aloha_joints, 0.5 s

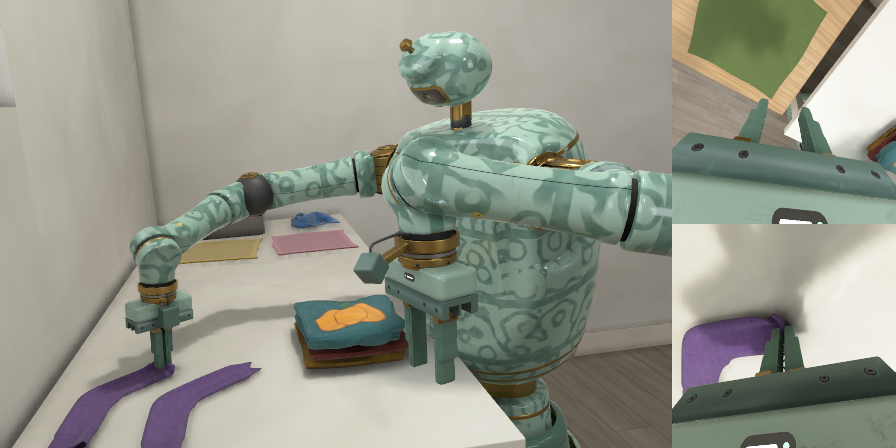R joints 97 28 -97 64 -119 91 -96, 643 -222 824, 6 0 -100, -96 -26 -6, 4. L joints 112 69 -87 116 -125 123 2, 446 332 982, 0 1 -100, -4 -100 -1, 41. Torso joints 238. Base. Camera 816 815 1282, -46 -86 -22, -87 48 -6
[1.956, 1.199, -1.524, 2.023, -2.177, 2.154, 0.043, 0.37, 1.696, 0.493, -1.701, 1.115, -2.078, 1.587, -1.670, 0.04, 0.238, 0.000, 0.000, 0.000]

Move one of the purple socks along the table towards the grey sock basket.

[1.956, 1.199, -1.524, 2.024, -2.177, 2.154, 0.044, 0.37, 1.728, 0.730, -1.744, 1.347, -2.057, 1.593, -1.846, 0.05, 0.238, 0.000, 0.000, 0.000]
